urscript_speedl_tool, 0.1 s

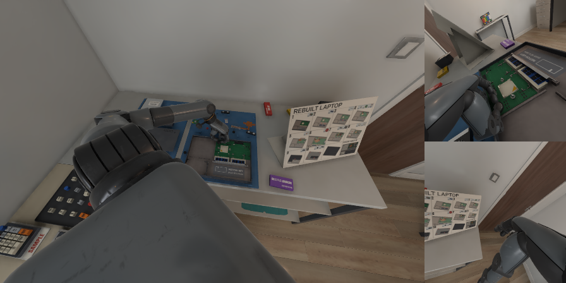R 555 232 109, 0 100 0, 74 0 68, 96, tips 17 -13 122, 29 106 123, 6 107 125, -18 107 121. L 41 640 455, -5 99 -16, -99 -3 14, 6, tips 18 -29 107, 25 -59 109, 6 -44 68, -13 -41 60. Base. Head 48 55. Camera 662, 0 82 58, 100 0 0

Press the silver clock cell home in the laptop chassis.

speedl(in_tool([0.000, 0.000, 0.000, 0.00, 0.00, 0.00]), a=5) # right
rq_move(0) # right
set_thumb([0.000, 0.000, 0.000]) # right
set_index([0.000, 0.000, 0.000]) # right
set_middle([0.000, 0.000, 0.000]) # right
set_ring([0.000, 0.000, 0.000]) # right
speedl(in_tool([0.000, 0.000, 0.000, 0.00, 0.00, 0.00]), a=5) # left
rq_move(227) # left
set_thumb([0.001, 0.011, -0.003]) # left
set_index([0.000, -0.014, -0.002]) # left
set_middle([0.000, 0.000, 0.000]) # left
set_ring([0.000, 0.000, 0.000]) # left
set_base([0.000, 0.000, 0.00])
set_head([0.00, 0.00])
